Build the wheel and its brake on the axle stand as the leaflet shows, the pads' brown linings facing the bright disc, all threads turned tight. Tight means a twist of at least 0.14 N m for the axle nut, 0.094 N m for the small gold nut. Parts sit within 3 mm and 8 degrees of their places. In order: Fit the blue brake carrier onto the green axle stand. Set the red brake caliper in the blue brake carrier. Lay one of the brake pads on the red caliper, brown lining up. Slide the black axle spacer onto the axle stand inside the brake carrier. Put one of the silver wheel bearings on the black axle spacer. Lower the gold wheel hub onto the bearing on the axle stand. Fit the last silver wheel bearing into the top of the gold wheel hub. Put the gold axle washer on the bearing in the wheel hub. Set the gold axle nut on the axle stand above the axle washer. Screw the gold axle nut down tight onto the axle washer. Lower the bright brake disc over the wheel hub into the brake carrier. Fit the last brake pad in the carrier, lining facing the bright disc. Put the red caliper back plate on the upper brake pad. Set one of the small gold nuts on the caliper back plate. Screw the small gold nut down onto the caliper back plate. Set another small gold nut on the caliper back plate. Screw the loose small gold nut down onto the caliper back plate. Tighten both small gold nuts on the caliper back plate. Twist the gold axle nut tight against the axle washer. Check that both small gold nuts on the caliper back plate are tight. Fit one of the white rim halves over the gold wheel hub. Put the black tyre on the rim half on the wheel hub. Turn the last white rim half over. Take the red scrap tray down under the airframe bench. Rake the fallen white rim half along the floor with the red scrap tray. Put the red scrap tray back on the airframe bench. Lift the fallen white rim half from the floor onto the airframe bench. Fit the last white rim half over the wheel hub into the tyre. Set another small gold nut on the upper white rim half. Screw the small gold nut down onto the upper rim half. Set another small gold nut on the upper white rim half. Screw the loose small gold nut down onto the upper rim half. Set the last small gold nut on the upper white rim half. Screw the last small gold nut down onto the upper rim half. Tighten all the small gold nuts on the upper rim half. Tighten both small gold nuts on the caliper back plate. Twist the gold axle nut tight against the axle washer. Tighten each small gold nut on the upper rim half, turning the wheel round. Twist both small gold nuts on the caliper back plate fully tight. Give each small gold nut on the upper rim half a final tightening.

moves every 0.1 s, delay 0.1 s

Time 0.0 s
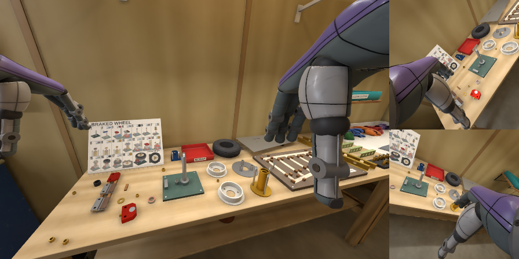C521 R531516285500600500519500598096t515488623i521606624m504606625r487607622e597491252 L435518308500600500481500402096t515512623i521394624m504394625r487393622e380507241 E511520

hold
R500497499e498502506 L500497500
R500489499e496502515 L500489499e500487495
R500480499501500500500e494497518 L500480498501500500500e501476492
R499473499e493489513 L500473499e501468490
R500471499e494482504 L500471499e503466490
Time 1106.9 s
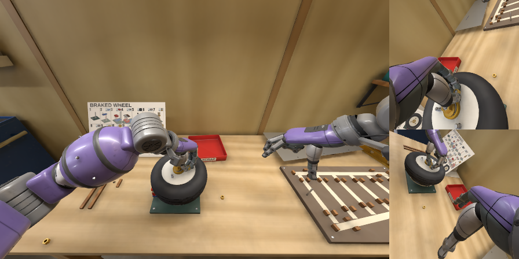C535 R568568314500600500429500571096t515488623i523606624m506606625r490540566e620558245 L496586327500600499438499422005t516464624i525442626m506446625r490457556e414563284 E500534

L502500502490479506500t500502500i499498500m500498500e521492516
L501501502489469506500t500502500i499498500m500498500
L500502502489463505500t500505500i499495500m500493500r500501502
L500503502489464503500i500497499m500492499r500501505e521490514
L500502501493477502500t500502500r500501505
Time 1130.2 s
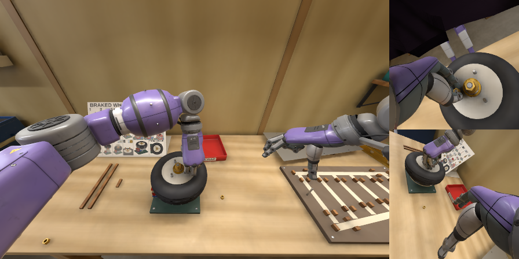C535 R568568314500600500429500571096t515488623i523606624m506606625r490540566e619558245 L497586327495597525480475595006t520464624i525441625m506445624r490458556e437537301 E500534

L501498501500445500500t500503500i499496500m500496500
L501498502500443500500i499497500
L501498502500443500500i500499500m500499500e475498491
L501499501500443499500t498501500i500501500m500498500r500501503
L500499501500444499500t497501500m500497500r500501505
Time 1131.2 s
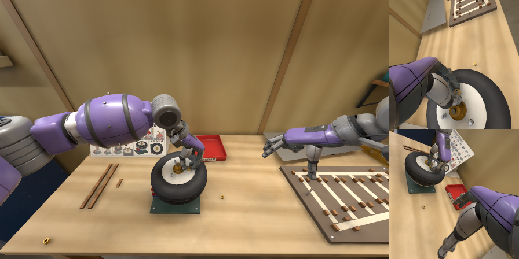C535 R568568314500600500429500571096t515488623i523606624m506606625r490540566e619558245 L496586327478596486420474447016t516468624i524438625m507437625r490460564e418535295 E500534

L498502501500442500500
L499502501500446500500
L499502501500465500500
L500501500i500499501
Li500498501
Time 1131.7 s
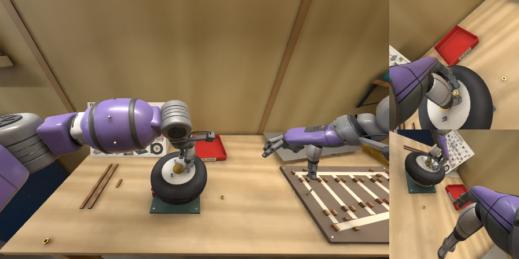C535 R568568314500600500429500571096t515488623i523606624m506606625r490540566e619558245 L496586327498597474492474404016t515469624i524439625m507437625r490460566e421534297 E500534

Lm499500500
Lt500498500i500501500m500503500
L500501500500502500500t500496500i500504500m500505500
L500501499500503500500i500504500m500505500
L500501499500504500500t500501500i500504500m500505500
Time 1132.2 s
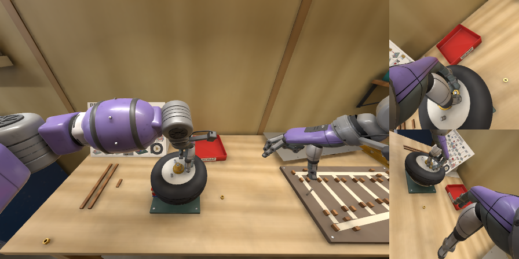C535 R568568314500600500429500571096t515488623i523606624m506606625r490540566e619558245 L496586327498597475492475404011t515467624i524441625m506441625r490460566e421534297 E500534

L500501500500505500500i500505500m500503500
L501501500499508500500t500499500i500500499m500501500
L501501499499514500500t500491498i499501499m500502498r500500499
L501500499500530500500t501486496i499503498m499504497r500500497e492498496
L501500499500546500500t501485495i499506498m499506497
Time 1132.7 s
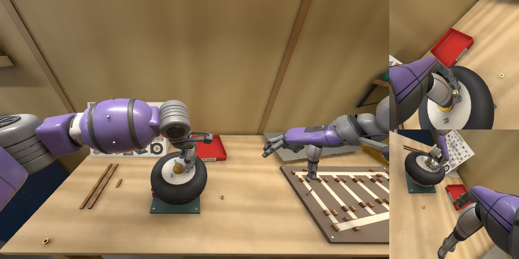C535 R568568314500600500429500571096t515488623i523606624m506606625r490540566e619558245 L496587327494597475475474407008t516466624i523443625m506443625r490460565e420535296 E500534

L501500499500554500500r500500497
L501501500500557500500t500488496r500500497
L501500500500557499500r500500497
L501500499500555499500t498489496r500500497e507503504
L501500499500557500500t499488496r500499497
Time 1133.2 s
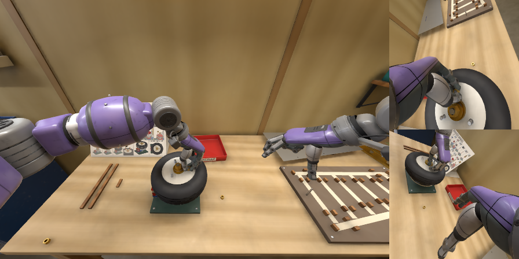C535 R568568314500600500429500571096t515488623i523606624m506606625r490540566e619558245 L496587327476597491409474467005t517464624i524444625m505444625r490460560e418536295 E500534

L500500499500556500500
L500500499500556500500
L500500499500556500500r500499498e524501509
L500501499500557500500t497491497i498507498m500506497
L500501499500556500500
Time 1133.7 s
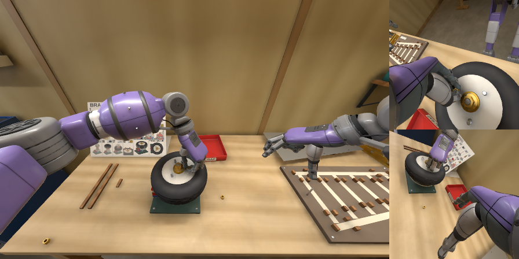C535 R568568314500600500429500571096t515488623i523606624m506606625r490540566e620558245 L496586327480597516423474558003t519461623i524443625m505444625r490458557e426537298 E500534

L499501499500557500500i498508497r499499499e526498508
L499501500500553500500
L500501500500533501500
L501501500500513501500
hold
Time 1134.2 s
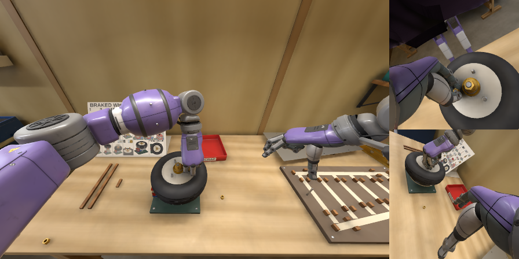C535 R568568314500600500429500571096t515488623i523606624m506606625r490540566e620558245 L496586327498597526488474596004t518462623i524443625m505444625r489457555e437537301 E500534

hold
L501501500500499500500t498493498i499505498m500505497
L501501500500497500500t499498499i500502499m500502499
L501500501500493500500t500501500i500499500m500499500
L501500501500487501500t500501500m500498500
L501499501500471501500t500501500i499498500m500498500e489499497
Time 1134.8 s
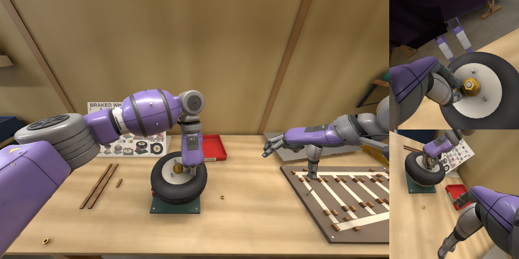C535 R568568314500600500429500571096t515488623i523606624m506606625r490540566e620558245 L497586327497597525485475596006t518463623i524442625m505444625r489457555e437537301 E500534

L502499501500453500500t500502500i499498500m500497500
L502498501500444500500t500503500i500497500m500497500
L501498501500443500500t500501500e474499492
L501498501500444500500
L501499502500443500500t499501500m500498500r500501504
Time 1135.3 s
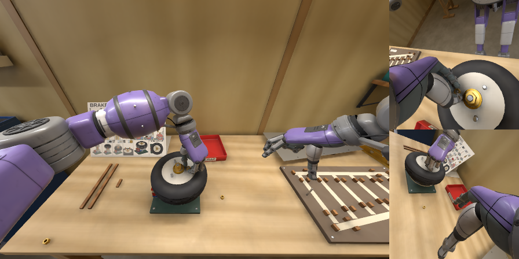C535 R568568314500600500429500571096t515488623i523606624m506606625r490540566e619558245 L497586327479597516423474558012t518466623i524438625m505440625r489457555e428537299 E500534

L500500502500443499500t498502501r500501505e478494491
L500500502500443499500t497503501m501498500r500501506
L499500501500443499500r501501505
L499501501499443500500r501501505
L499501501499444500500i499499500
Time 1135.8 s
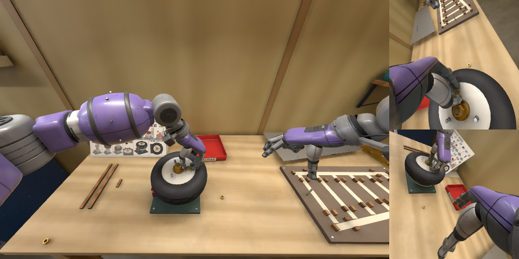C535 R568568314500600500429500571096t515488623i523606624m506606625r490540566e620558245 L496586327476597491411474463016t516468624i524438625m506437625r490459562e418534295 E500534

L500502501500442500500e505494503
L499502501500443500500
L499502501500446500500
L499502501500465500500
Li501499501
